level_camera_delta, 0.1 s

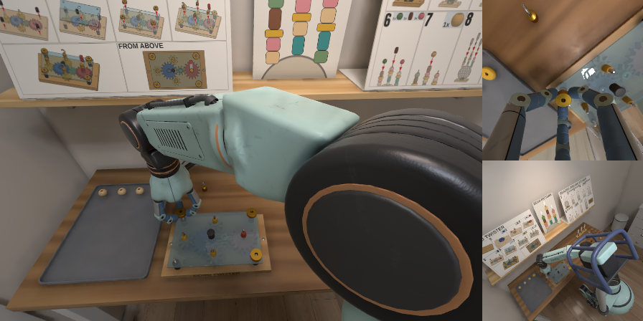R -152 446 304, 1 100 0, 39 -1 -92, 21, tips 0 -17 146, 16 9 146, -17 10 146. Base. Head -3 42. Camera 518, 0 67 74, 100 0 0

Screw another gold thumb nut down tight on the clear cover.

R501507501500500500485t500511495i488492493m513492494 B500500500
